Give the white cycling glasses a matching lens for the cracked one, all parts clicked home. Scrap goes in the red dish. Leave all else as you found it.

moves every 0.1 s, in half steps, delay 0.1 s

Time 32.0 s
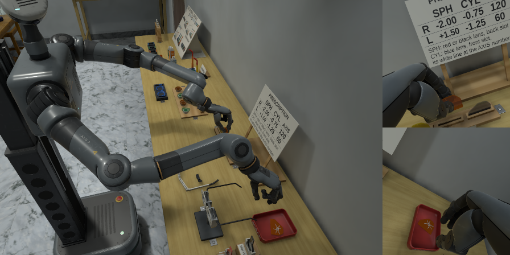C540 R556679379500599483599498483022t517528624i525566625m506566624r487540567e445644371 L536689470524592470407514467000t517461623i524448624m506447624r486457556e433630533

R421426509512494505500 L452486437500484500500e507490475
R416428505511492503500 L449492436498486501500e508482470
R412434500511492503500 L448498439500488500500e508476466
R409438490513490500500 L448504439500490500500e508482458
R405446485514488498500 L448510439501492502500e505482456
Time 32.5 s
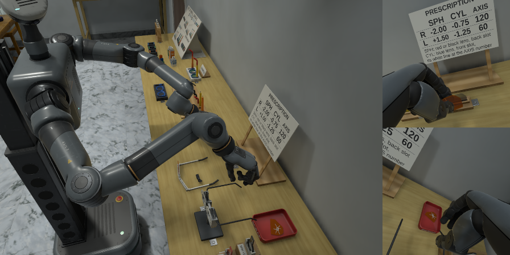C540 R535659381498600493599501489022t517528624i525566625m506566624r487540567e431640356 L523685454529592473412515454000t517461623i524448624m506447624r486457556e435626527

R401458478515486493500e412524464 L448514441501494502500e503488455
R398474473516484491500 L448518441501494502500
R398496467515480487500 L451520442
R400520462514478483500 L451522442501496502500e495502451
R409546461515476481500 L451522442e495494443
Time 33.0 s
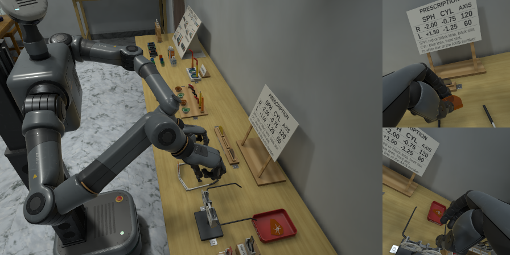C540 R508651376507600506600492504022t517528624i525566625m506566624r487540567e405649348 L509689437530592475415514449000t517461623i524448624m506447624r486457556e436625515

R420568464513474479500 L453522443
R436584469510476478500 L457522448502498501500
R452588479509480481500 L463522455
R469574487507484483500 L472516465
R481554491505488488500 L480512477
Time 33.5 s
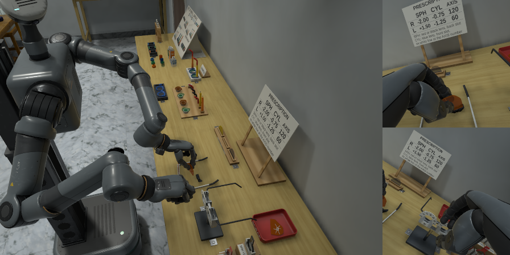C540 R489669368524595520593472523022t517528624i525566625m506566624r487540567e375668359 L496695423530593477416514447000t517461623i524448624m506447624r486457556e433626501

R489528497 L490506488
R496510499
R500500500500500500500
hold
hold
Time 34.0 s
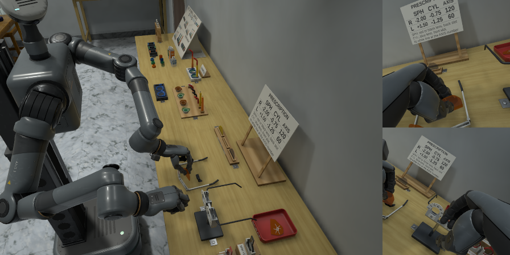C540 R486676367528593523590466528022t517528624i525566625m506566624r487540567e370670364 L494697419530593477416513447000t517461623i524448624m506447624r486457556e432627497

Rt500496500i501505501m500497498
Rt500485502i502517503m500486488
Rt500471501i503530502m500479471 Li499514494m500509496
Rt500465498i503533498m500480461
Rt500472496i502523496m500493467
Rm500498482
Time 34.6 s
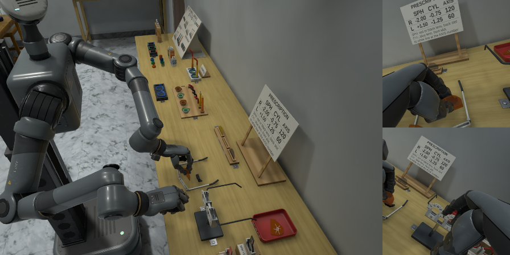C540 R486676367528593523590466528051t517503626i528594627m506545597r487540567e370670364 L494697419530593477416513447000t517461623i524448624m506447624r486457556e432627497

Rm500499492
Rm500499494
hold
Le499512504
Le498524507
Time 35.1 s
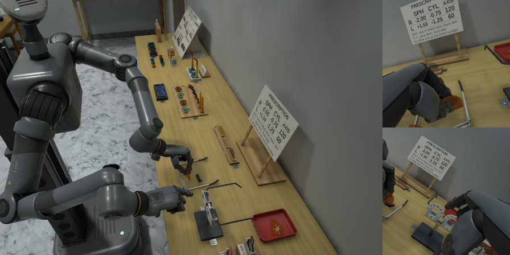C540 R486676367528593523590466528071t517487622i529605624m506543575r487540567e370670364 L494697419530593477416513447000t517461623i524448624m506447624r486457556e432627497

L498502501e497530509
L491518499e493536504
L484538495e489534497
L483544493499500498500
L485542492
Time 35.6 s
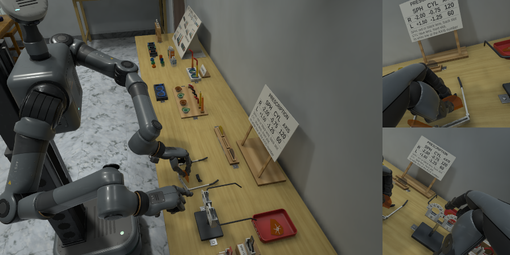C540 R486676367528593523590466528071t517487622i529605624m506543575r487540567e370671364 L492701419529593477416513447000t517461623i524448624m506447624r486457556e431635499

L491528497
L498514501
L503506503
L505504503e495514506
L502504501e494518508
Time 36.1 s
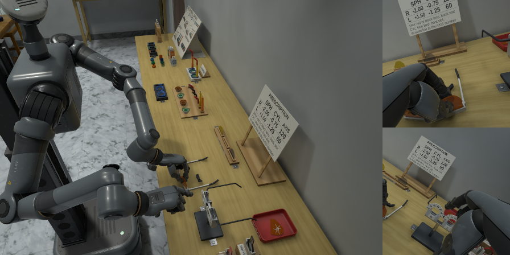C540 R486676367528593523590466528071t517487622i529605624m506543575r487540567e370671364 L490707418530592477416514447000t517461623i524448624m506447624r486457556e429638497

L501506502t505478490e495514506
hold
hold
hold
L500502500t506468483i498519490m500513492
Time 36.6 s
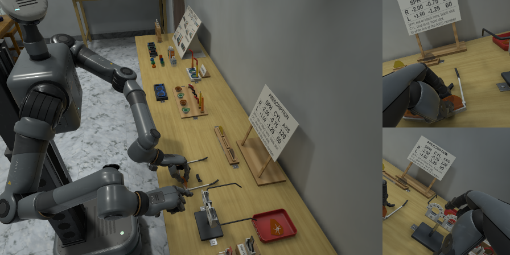C540 R486676367528593523590466528071t517487622i529605624m506543575r487540567e370671364 L491708418530592476416514447000t518461623i524448624m506447624r486457556e428641497

L500504500t507462477i498523487m500517489e493516504
L500504500t507461477i498524487m500518489
Li498524487
hold
L500502500e495508506
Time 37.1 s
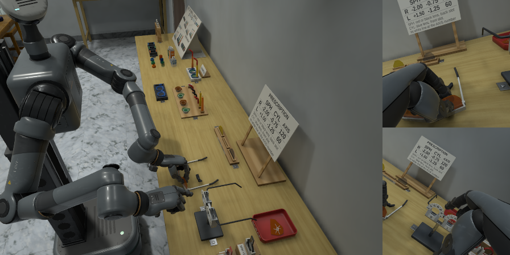C540 R486676367528593523590466528071t517487622i529605624m506543575r487540567e370670364 L491709418530592476416514447000t517460623i524448624m506448624r486457556e427643498

hold
hold
hold
L500502500500500500500
L500508500
L501514502
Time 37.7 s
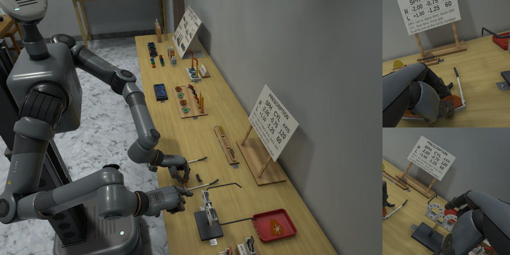C540 R486676367528593523590466528071t517487622i529605624m506543575r487540567e370670364 L491709418530592476416514447000t517460623i524448624m506448624r486457556e427644498

R500500500 L501514502
hold
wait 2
R502502499
R502504499 L502516501
R502506499e502508501 L502518501e499506498
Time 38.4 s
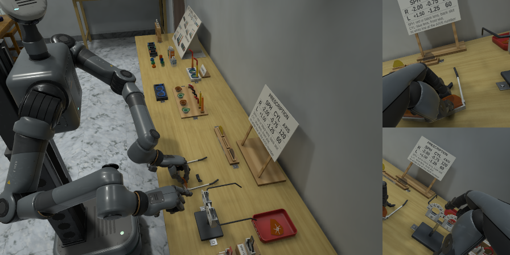C540 R486676367528593523590466528071t517487622i529605624m506543575r487540567e370670364 L491709418531592476416514447000t517460622i524448624m506448624r486457556e427644498

R504508499e502512501 L501522502e499510498
R504508499e502510499 L501524502t506461476i498523488m500519488e498512499
R504508499e500506500 L501524502501500502500e497512497
Re500504500 L502526501
hold
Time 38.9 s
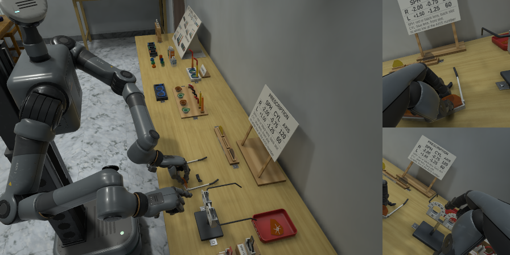C540 R486677367528593523590466528071t517487622i529605624m506543575r487540567e370673364 L491710418531592476416515448000t517459622i524447624m506448624r486457556e427645498

hold
R509502503t500502501i500498501 L502514501t505466481i498520490m500516490
R514498510t500507502i499493501 L502506501t502485494i499509497m500507497e504490499
R517494516t500511502i499489501 L502504501t500501500i500499500m500500501e505486496
R519490519502500499500t500510501i499488500 Li500499500m500499500e503488497
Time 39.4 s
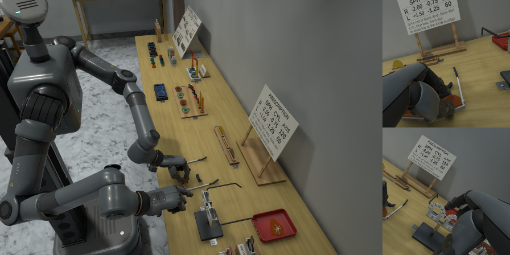C540 R487677368528593523590466528065t517491623i528600625m506543575r487540567e371673364 L491710418531592476416514448000t517460623i524447625m506447624r486457556e428644498

R520488523t500512500i499488500 Lt500501500i500498500m500498500
R523486526t500511500i499488500 L500500500t500501499i500498499m500498499e503486497
R530482537499502498500t500511500i499488500 L500480500501500502500t500504500i500495500m500495500e510468499
R539476545501502498500t500513500i499488500 L503454503501500504500t500511500i501488499m500489500r500501504e518452503
R540476548501502498500t500511500i499488500 L507430515503500510500t500513501i501488500m500488501r500503506e522440518
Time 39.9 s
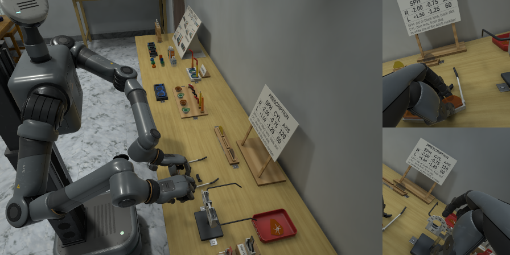C540 R494673376529593524590465527038t517508624i527581625m506543575r487540567e377673363 L491707418530593476416514447005t517464622i524443624m506443624r486457556e429640498

R539478551501502498500t500510500i499488500 L511418534503502516500t500509501i501491500r500501506e528428535
R540486555501502496500t500508500i499489500 L512426561503506522500r500501505e529428566
R538496557498504494500t500507500i500495500 L511442582501508525500r500501505e523450587
R537506560498508494500t500509500i500497500 L501462598501506525500e513472603
R533514559498508494500t500504499i499493498r500500499 L490480604500504521500e503482606
